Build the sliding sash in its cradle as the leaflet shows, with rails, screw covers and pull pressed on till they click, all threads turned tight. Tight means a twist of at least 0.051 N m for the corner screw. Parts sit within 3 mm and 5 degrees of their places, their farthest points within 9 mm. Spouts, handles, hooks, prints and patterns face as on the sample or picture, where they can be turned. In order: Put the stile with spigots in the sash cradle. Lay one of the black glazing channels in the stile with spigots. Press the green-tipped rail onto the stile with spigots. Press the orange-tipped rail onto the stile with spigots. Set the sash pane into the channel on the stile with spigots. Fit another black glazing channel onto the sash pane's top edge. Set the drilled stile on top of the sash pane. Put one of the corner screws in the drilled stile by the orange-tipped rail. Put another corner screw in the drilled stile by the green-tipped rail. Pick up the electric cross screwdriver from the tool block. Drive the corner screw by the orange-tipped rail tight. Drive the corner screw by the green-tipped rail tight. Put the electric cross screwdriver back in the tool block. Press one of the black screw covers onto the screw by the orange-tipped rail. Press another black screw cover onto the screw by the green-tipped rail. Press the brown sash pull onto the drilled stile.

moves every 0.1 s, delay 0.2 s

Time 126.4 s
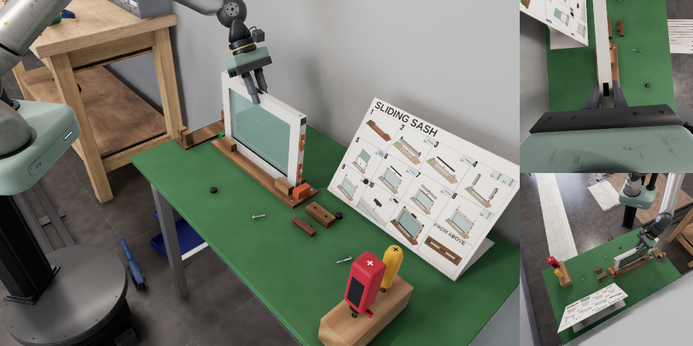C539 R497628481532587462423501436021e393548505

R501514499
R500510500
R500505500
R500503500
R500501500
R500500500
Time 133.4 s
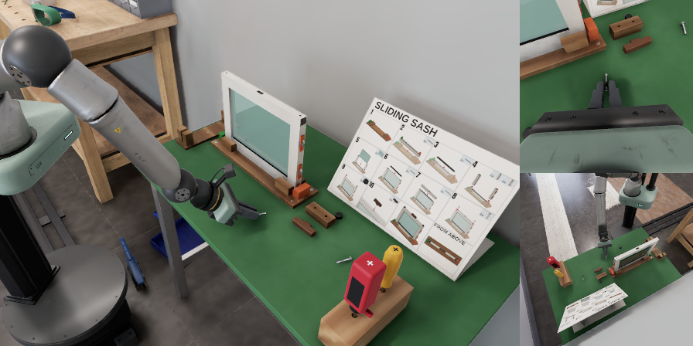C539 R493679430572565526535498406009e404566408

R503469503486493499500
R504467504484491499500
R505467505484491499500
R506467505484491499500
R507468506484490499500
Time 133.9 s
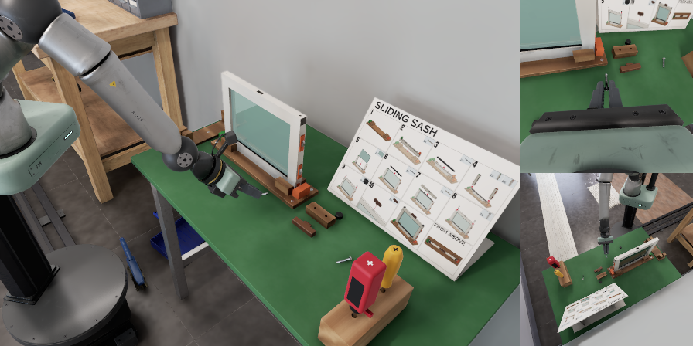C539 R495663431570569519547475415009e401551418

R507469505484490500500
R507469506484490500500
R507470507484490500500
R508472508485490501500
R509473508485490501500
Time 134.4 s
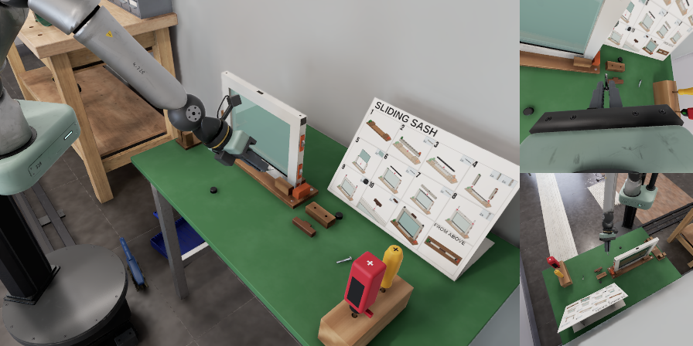C539 R498645435568572511561452437009e395539427

R509474507485490501500
R509475509485490501500
R509476508485490502500
R509477509485489502500
R509480509485489502500
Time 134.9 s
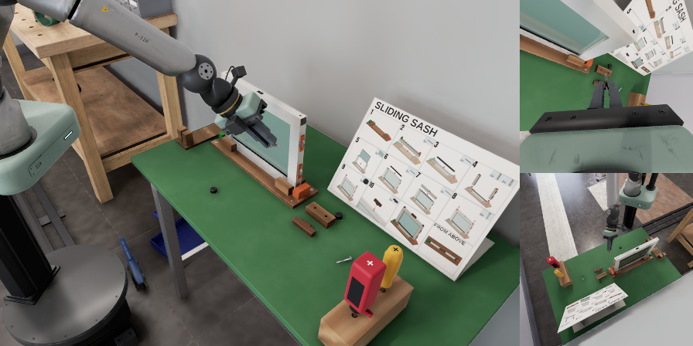C539 R503630439565576502572439467009e390537423

R509481509485489503500
R509481510485489503500
R509483508486489503500
R509485508486489504500
R509486509486489504500
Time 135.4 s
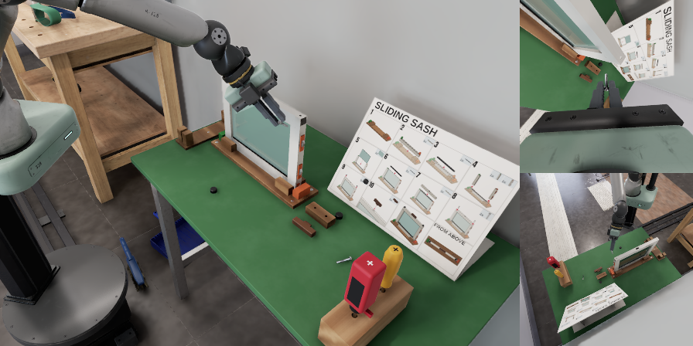C539 R508619444562578493579438502009e392537424

R509487508486489504500
R509489508486489505500
R508492507486489505500
R507493508486488505500
R507494507486488506500
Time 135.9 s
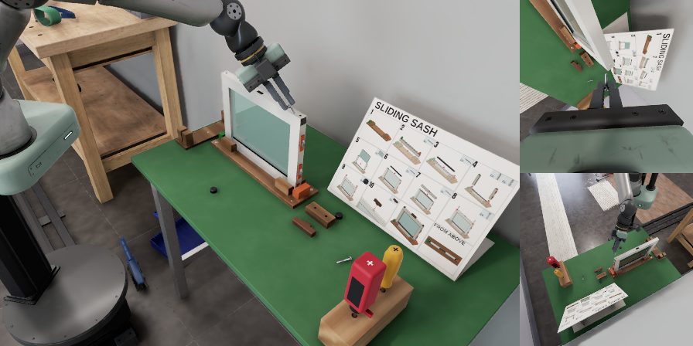C539 R513612449557581484580451535009e397540429

R507496506487489506500
R507498506487489506500
R506499505487488506500e511511508
R505502505487488507500e511512507
R504504504488489507500
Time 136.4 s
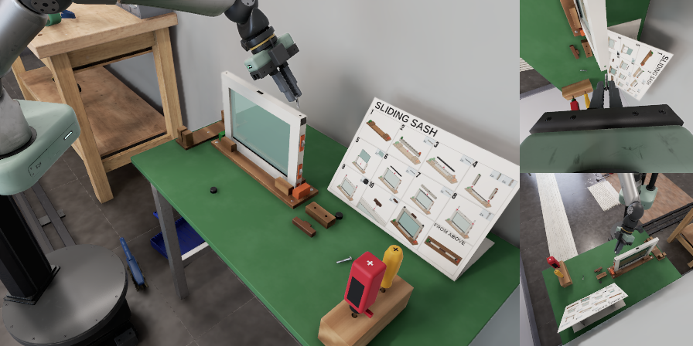C539 R517610452552582475573472563009e402544435

R503505504489490507500
R503505502490491506500
R502504501493493504500
R501504501495495503500
hold
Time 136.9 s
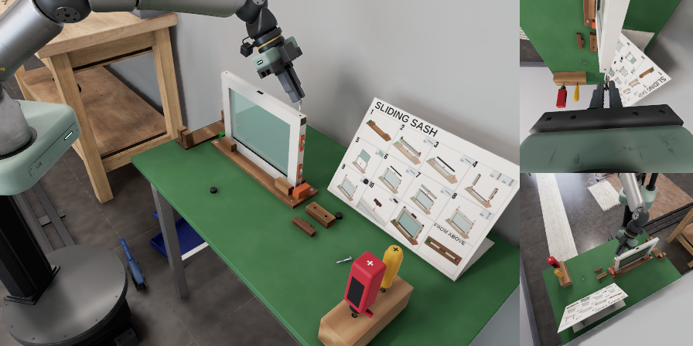C539 R519612454547582468561496579009e408549439

hold
hold
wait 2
R500501500501499500500
R500503500502497501500
R500505499503497501500
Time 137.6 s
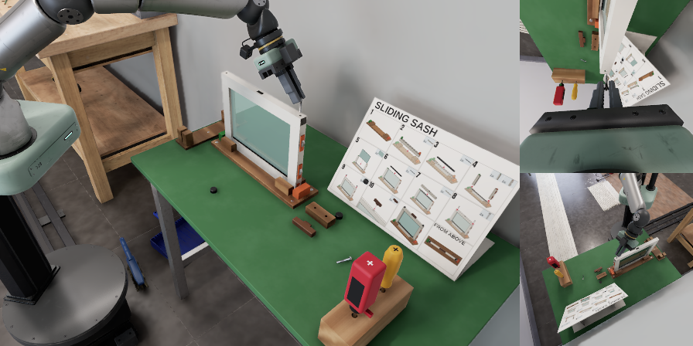C539 R519613454547582467558500581009e409550440

R501506499
R500506500501499500500
R500506501501499500500
R500507500
R500510500
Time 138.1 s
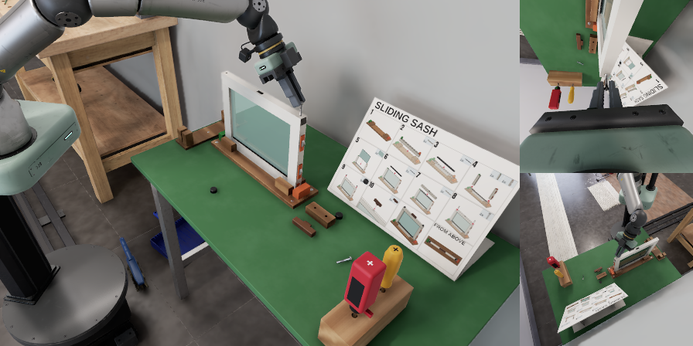C539 R519615454548583471555497583009e408551438

R500501500
hold
hold
hold
hold
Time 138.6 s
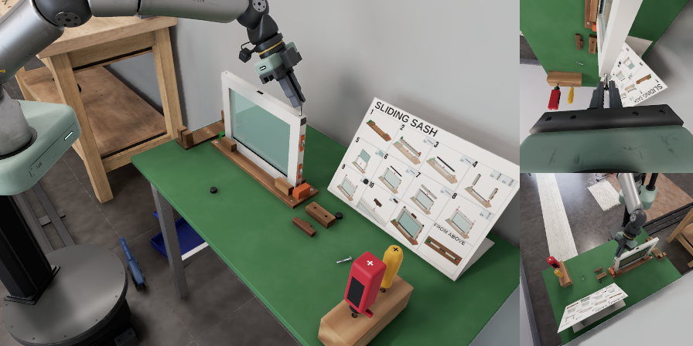C539 R519615454548583472555497583009e408551438

hold
R499501500500500501500
R499500500
R499497500
R500493500
R500493499
hold
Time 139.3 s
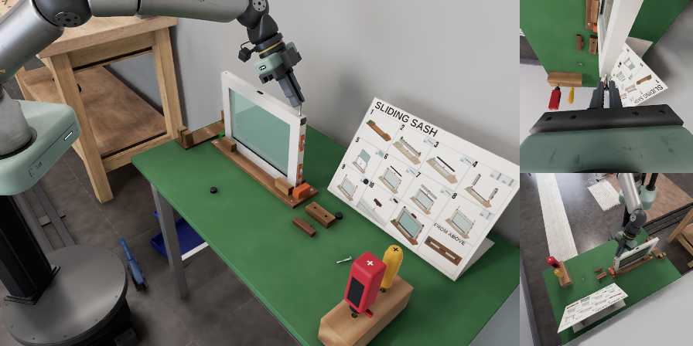C539 R519614454547584472555497584009e408551438

hold
hold
R500501500500499500500
R500504500501498500500
R501505500501498500500
R501505500501498500500
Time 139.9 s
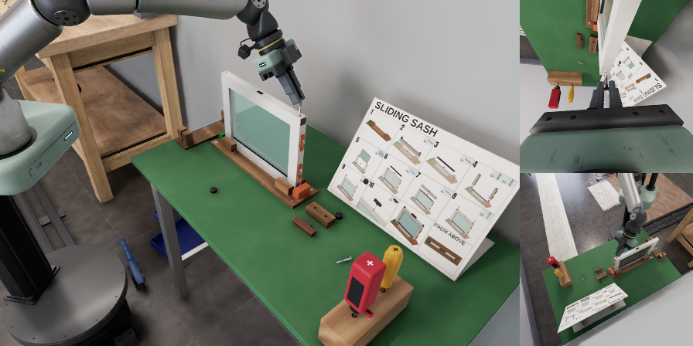C539 R519613454547584472554497584009e408550438

R500506500
R499506500
R500508500
R500500500500500500500
R500500500500500501500
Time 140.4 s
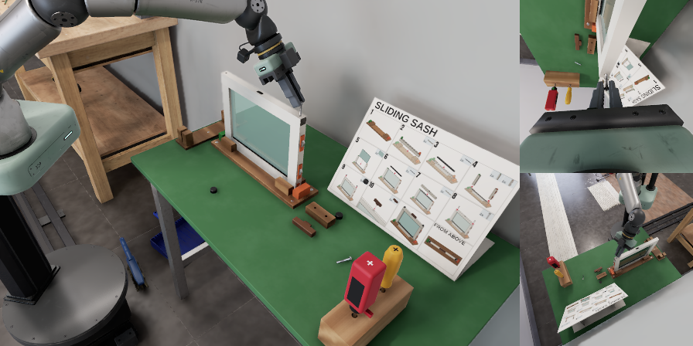C539 R519615454549583474552496585009e408550436

hold
hold
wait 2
R500501500501499501500
hold
R500497499
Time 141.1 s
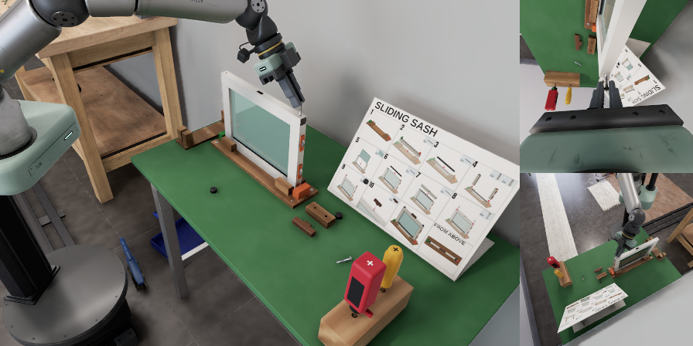C539 R519615454548584474552496585009e408550436

R500493500
R499493500
hold
R500500500
hold
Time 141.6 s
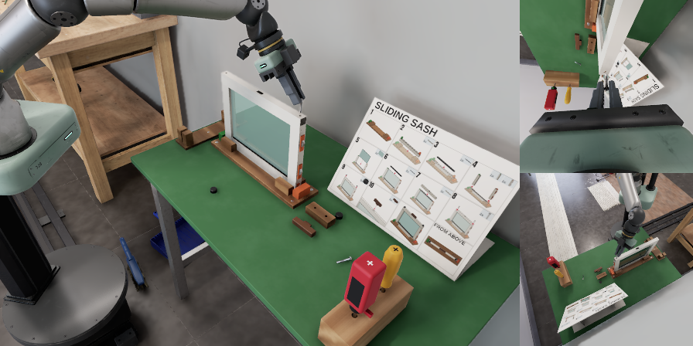C539 R519613454548584475551496586009e407550436

hold
R500502500
R501505500500499499500
R501506500
R500505500
R500505501
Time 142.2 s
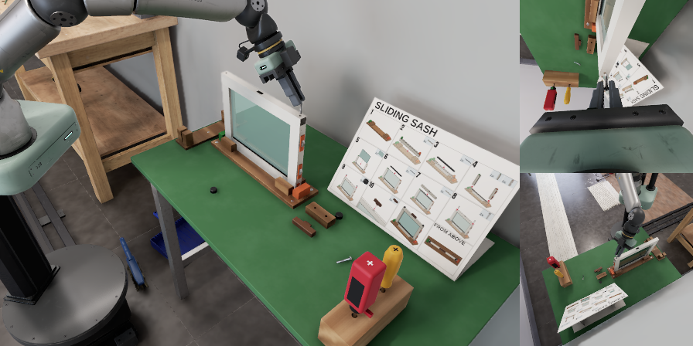C539 R519614454548584476551496586009e407550436

R500506500
R500509500
R500501500500500500500
hold
hold
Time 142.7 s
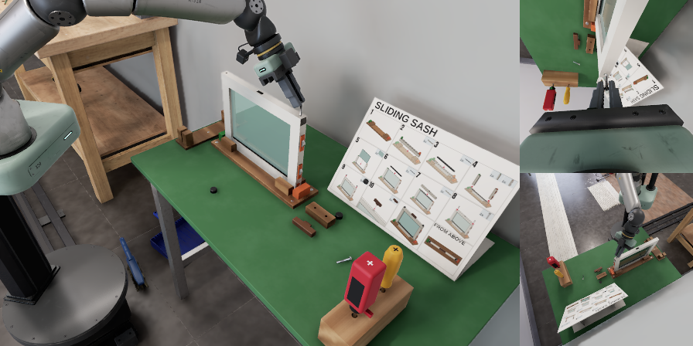C539 R519615454550583476551495586009e407550436

hold
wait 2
R500500500500499501500
R500499500
R499498500498500501500
R499497500496500501500
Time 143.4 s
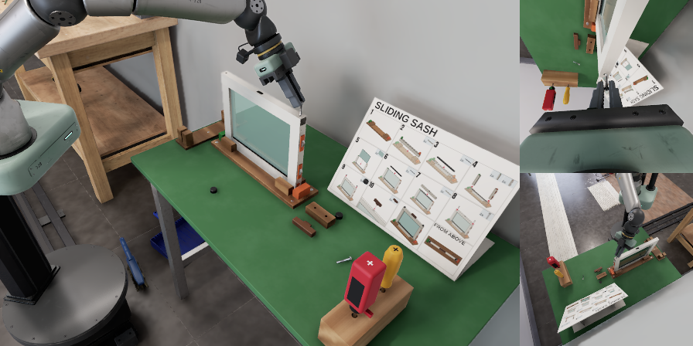C539 R519615454549583476550495586009e407550436

R500498500495500501500
R500502499
R500505500
R500505500
R500505500
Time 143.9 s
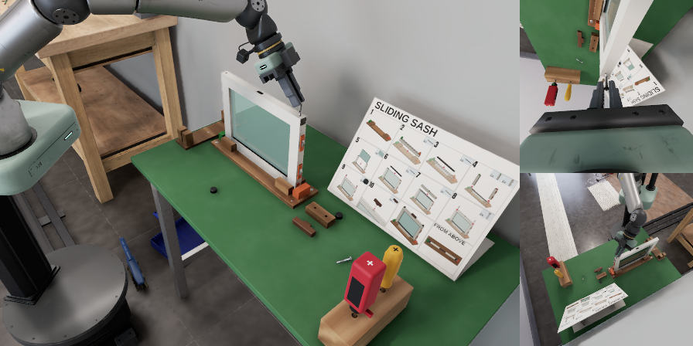C539 R519615454548583471550501587009e408550438

R500506500
R500506500
R500506500
R500506500
R500506500
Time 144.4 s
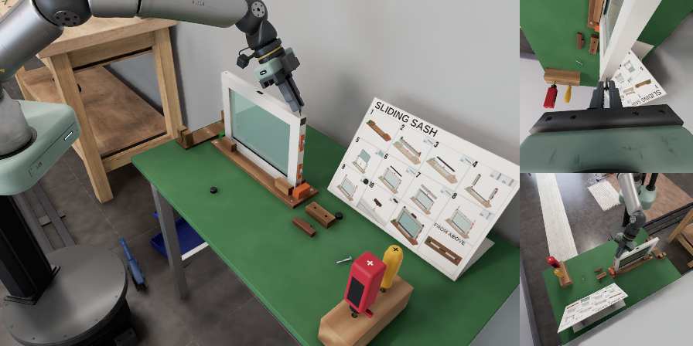C539 R519618454548583471550501587009e408550438

R499505500
R499504500
hold
hold
hold
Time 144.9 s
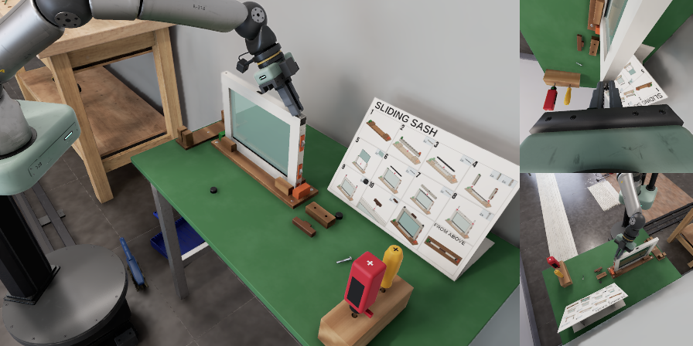C539 R519620454548583471550501587009e409551438

R501500500500499500517
hold
R500500500500500500500
hold
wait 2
R499493499501502499500
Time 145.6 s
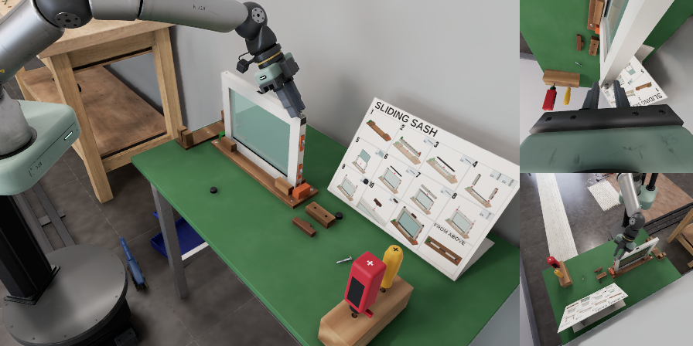C539 R519621454548583471550501587026e409551438

R498486498503504498500
R499487495506507496500
R502493492508511495510
R503498491509513494500
R503498492510514493500
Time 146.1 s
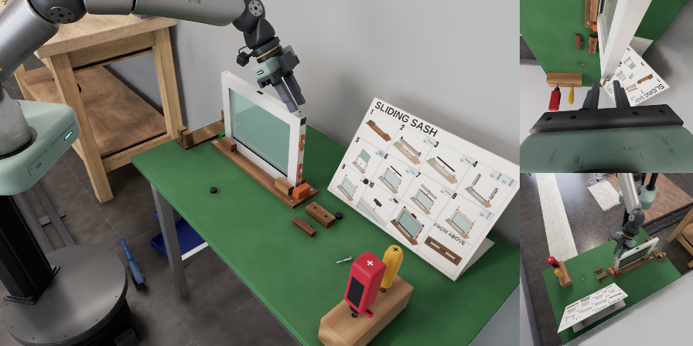C539 R518616452550582473557493582027e407549437

R503498493511514493500
R503499493511514494500e499501494
R503500493510514494500e499501494
R503500493510514494500
R503500494511513494500
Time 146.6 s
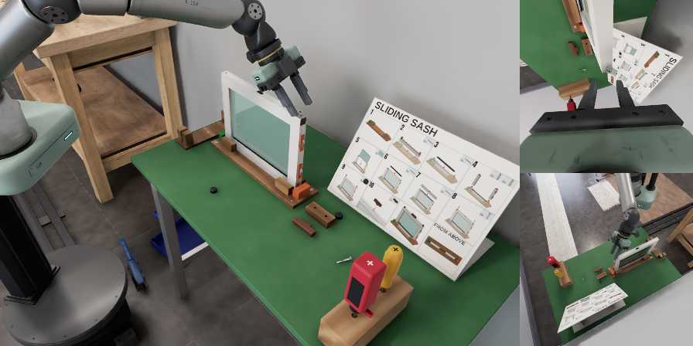C539 R520615448553581475574471560036e406548435

R503500493511513494500
R502500493511514494500
R503500494511514494500
R503500494511513494500
R503500494511513494500
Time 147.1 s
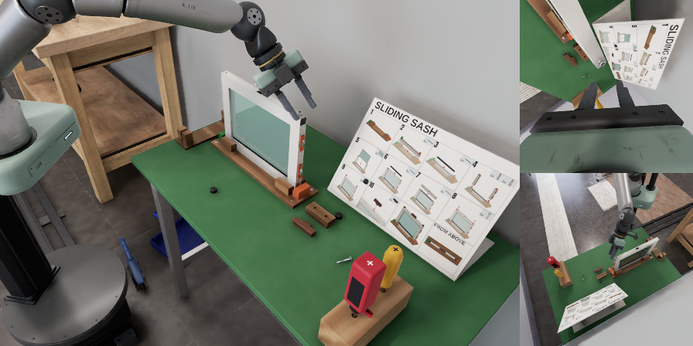C539 R522615445555580477581453534036e405547433

R502501493511514494500
R503501493512514494500
R503501494512513495500
R503501494512513495500
R503501495512513495500
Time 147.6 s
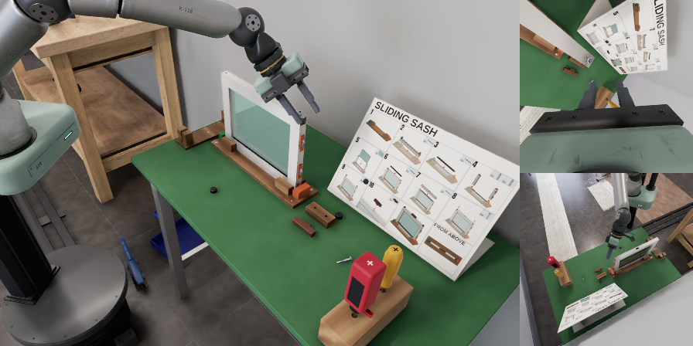C539 R523615441559578480579439497036e404547432

R502500494512513495500
R503500494512513495500
R503501494512513495500e499501496
R503501494512513495500e499501496
R502501494512513495500e499500498
